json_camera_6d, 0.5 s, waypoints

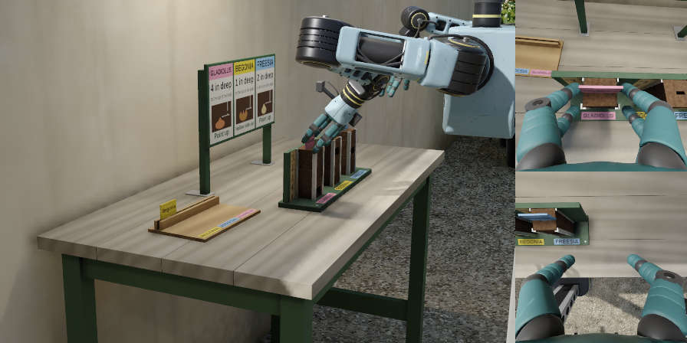R 395 -233 2069, -24 91 33, 42 -21 88, 70, tips 19 -43 131, 19 43 131, -19 92 115, -19 -92 115. L 148 -78 1755, -55 69 47, 42 -26 87, 53, tips 18 34 132, 19 -35 131, -19 -40 131, -19 40 131. Base. Camera 498, 0 -97 -24
{"right": {"position": [0.395, -0.233, 2.069], "rotation": [-0.876, -0.348, 0.334, 0.420, -0.210, 0.883], "gripper": 0.070, "thumb": [0.019, -0.043, 0.131], "index": [0.019, 0.043, 0.131], "middle": [-0.019, 0.092, 0.115], "ring": [-0.019, -0.092, 0.115]}, "left": {"position": [0.148, -0.078, 1.755], "rotation": [-0.720, -0.677, 0.151, 0.423, -0.256, 0.869], "gripper": 0.053, "thumb": [0.018, 0.034, 0.132], "index": [0.019, -0.035, 0.131], "middle": [-0.019, -0.040, 0.131], "ring": [-0.019, 0.040, 0.131]}, "base": [0.000, 0.000, 0.000]}

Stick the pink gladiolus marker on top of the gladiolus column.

{"right": {"position": [0.395, -0.233, 2.069], "rotation": [-0.876, -0.348, 0.333, 0.420, -0.211, 0.883], "gripper": 0.070, "thumb": [0.019, -0.044, 0.131], "index": [0.019, 0.043, 0.131], "middle": [-0.019, 0.092, 0.115], "ring": [-0.019, -0.092, 0.115]}, "left": {"position": [0.148, -0.078, 1.756], "rotation": [-0.721, -0.676, 0.151, 0.423, -0.256, 0.869], "gripper": 0.083, "thumb": [0.018, 0.049, 0.131], "index": [0.019, -0.046, 0.131], "middle": [-0.019, -0.040, 0.131], "ring": [-0.019, 0.040, 0.131]}, "base": [0.000, 0.000, 0.000]}
